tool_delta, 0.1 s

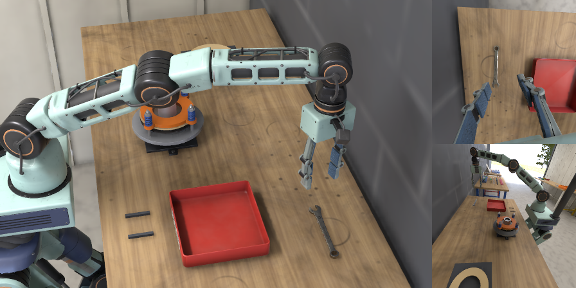R 219 1036 1176, -2 100 0, -88 -1 -48, 60. Base. Camera 1231, 0 63 78, 100 1 0

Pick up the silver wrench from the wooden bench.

R504477536501500518501 B500500500
